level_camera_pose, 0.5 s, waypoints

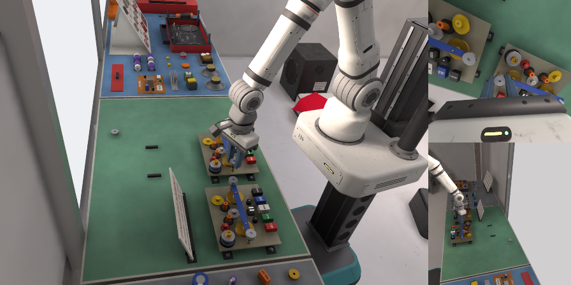R 128 663 736, 1 100 0, -64 0 77, 23. Base. Camera 730, 7 63 77, 99 -10 0
R532666434501600500436500577023 B500500500

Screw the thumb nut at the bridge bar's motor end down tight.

R532665434501600500436500577037
